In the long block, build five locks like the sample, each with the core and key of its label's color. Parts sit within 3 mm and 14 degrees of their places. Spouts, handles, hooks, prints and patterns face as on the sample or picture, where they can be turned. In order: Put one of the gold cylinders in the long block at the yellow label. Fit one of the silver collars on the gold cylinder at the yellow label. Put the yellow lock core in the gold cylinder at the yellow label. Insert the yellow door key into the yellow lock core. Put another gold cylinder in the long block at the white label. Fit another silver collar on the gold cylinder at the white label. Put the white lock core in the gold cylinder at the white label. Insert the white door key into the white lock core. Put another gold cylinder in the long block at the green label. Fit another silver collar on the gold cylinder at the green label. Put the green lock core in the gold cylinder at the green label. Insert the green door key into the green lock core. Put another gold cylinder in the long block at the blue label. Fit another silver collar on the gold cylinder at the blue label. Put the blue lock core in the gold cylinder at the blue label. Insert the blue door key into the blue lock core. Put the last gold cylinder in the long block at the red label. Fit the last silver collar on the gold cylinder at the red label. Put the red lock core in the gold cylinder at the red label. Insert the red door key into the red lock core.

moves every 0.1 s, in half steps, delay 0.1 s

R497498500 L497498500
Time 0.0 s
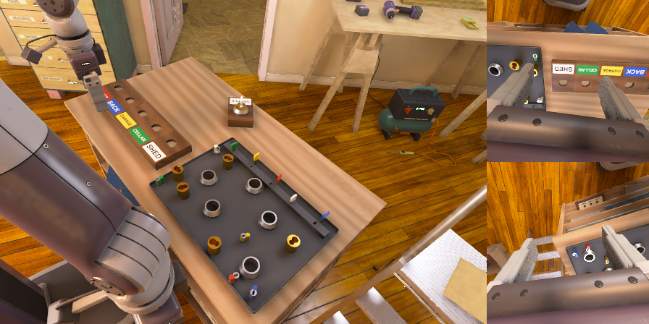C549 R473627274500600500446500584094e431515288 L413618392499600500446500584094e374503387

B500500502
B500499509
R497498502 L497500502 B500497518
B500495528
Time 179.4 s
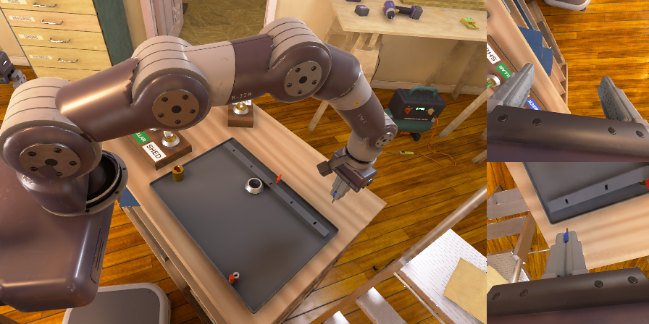C549 R568651350500600500446500584005e515552336 L371618377500600499401500489094e358504339

hold
hold
hold
B505504500
B515511500
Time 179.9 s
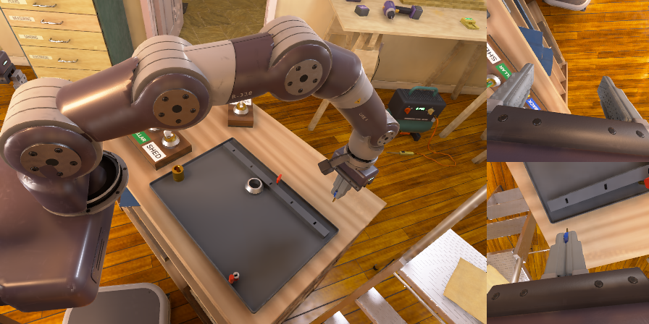C549 R568651351500600500446500584005e515551336 L371618377500600499401500489094e358504339

R496496501499500498500 B526519500
R491494507 B536525500
B544531500
B549535500
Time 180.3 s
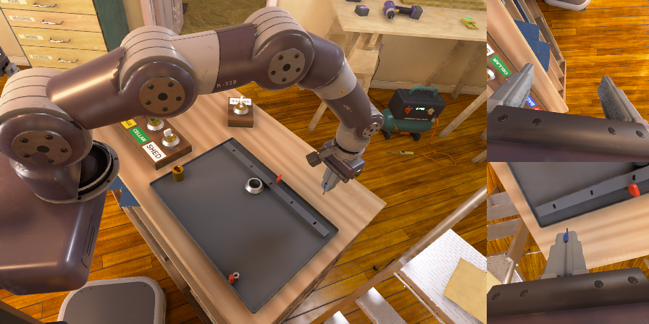C549 R560651358500600500446500584005e507550345 L363618385500600500401500489094e349504347

B552537500
B553537500
B551536500
B547533500
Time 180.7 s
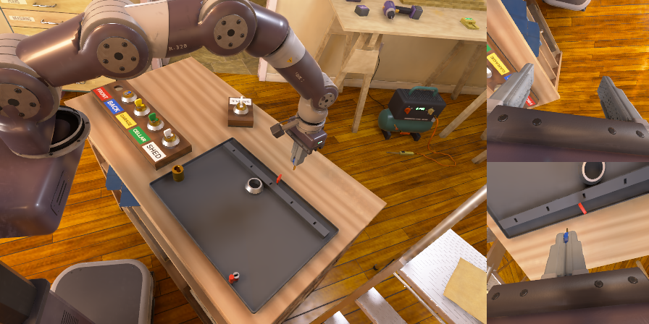C549 R542651379500600500446500584005e489551364 L345618405500600499401500489094e332504367

B540529500
B533523500
B523517500
B512508500
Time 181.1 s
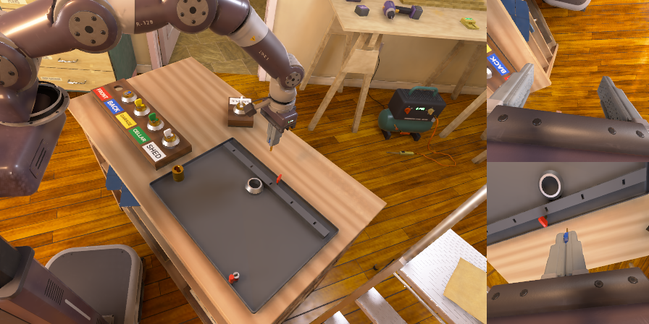C549 R528651395500600500446501584005e475551380 L330618422500600499401500489094e318504383

hold
hold
hold
hold
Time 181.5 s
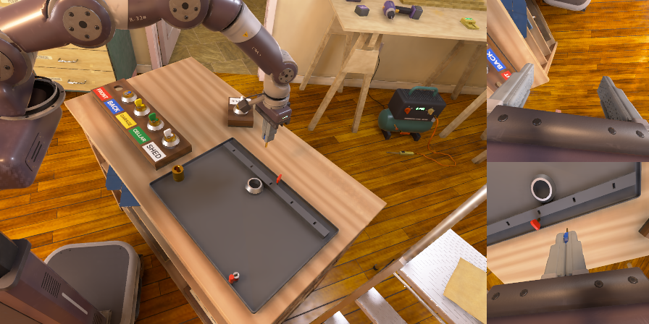C549 R526651397500600500446500584005e473551383 L329618424500600499401500489094e315504385

hold
hold
hold
hold
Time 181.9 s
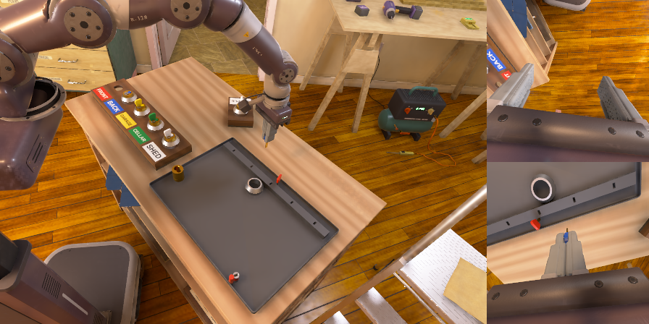C549 R526651398500600500446500584005e473551383 L328618424500600499401500489094e315504386

hold
hold
R483496508
R465496517
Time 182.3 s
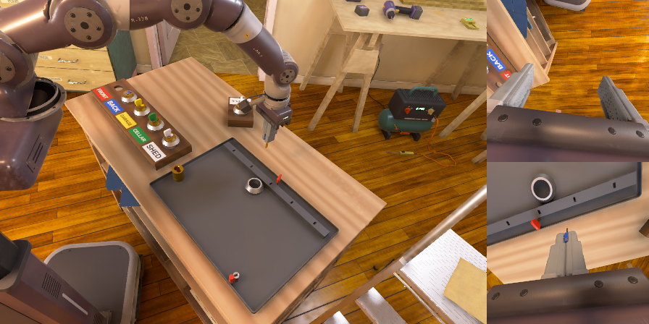C549 R526651398500600500446500584005e473551383 L329618424500600499401500489094e315504386

R440496534500498500500
R419498546500496500500
R405498554
R400498558501496502500
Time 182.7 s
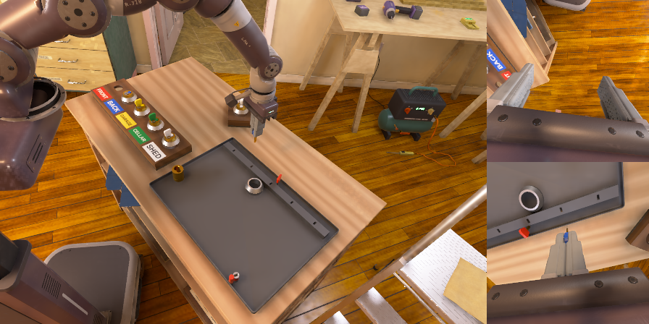C549 R515651404501600500445501584005e468544388 L329618424500600499401500489094e315504386

R399496559
R398496557500496503500
R398498557500496503500
R399498559501496502500
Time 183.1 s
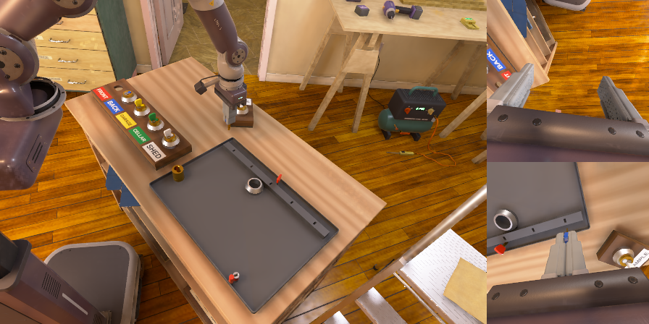C549 R494651416501600500443501582005e460536397 L329618424500600499401500489094e315504386

R399498559501496502500
R399498559501496502500
R399498559501496502500
R397496560501496502500
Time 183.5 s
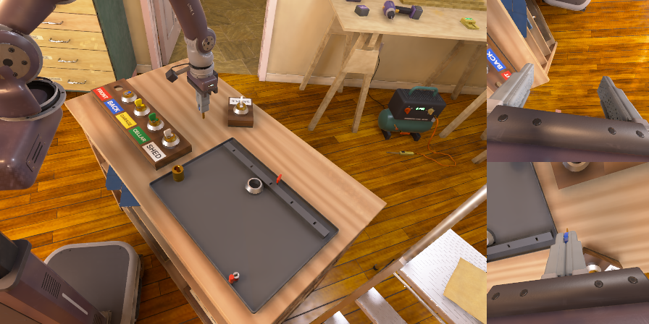C549 R473651429501600500441501581005e449532408 L328618424500600499401500489094e316504386

R398498557501496502500
R399498559501496502500
R399498559501496502500
R399498559501496502500
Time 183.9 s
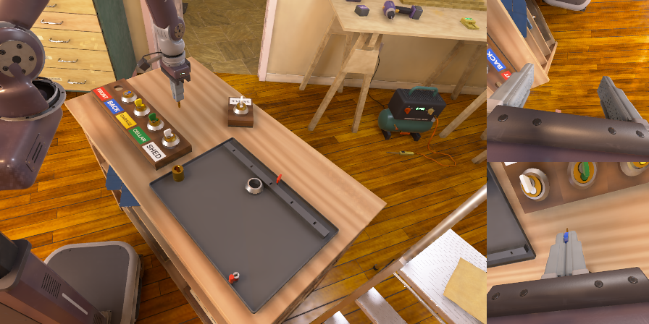C549 R452651441501600500439501579005e435530417 L328618424500600499401500489094e316504386

R399498559501496502500
R399498559501496502500
R396498558501496502500
R399498559
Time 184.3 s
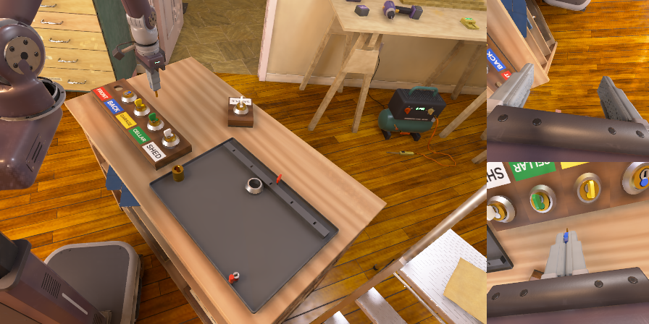C549 R432651454501600500437500577005e420531425 L328618424500600499401500489094e316504386

R402502556501496502500
R408508554
R417522547501496502500
R430534540
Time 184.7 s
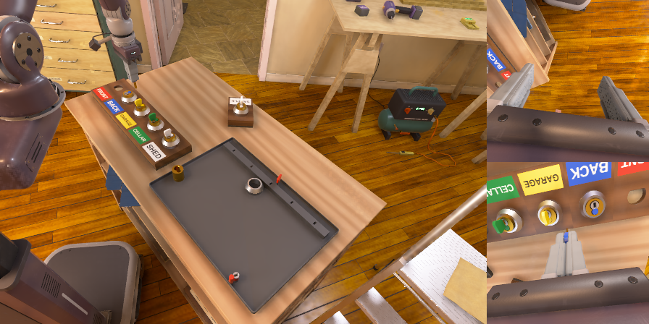C549 R412652466501600500435500576005e406534431 L328618424500600499401500489094e316504386

R455536527
R478532514
R492520503
hold
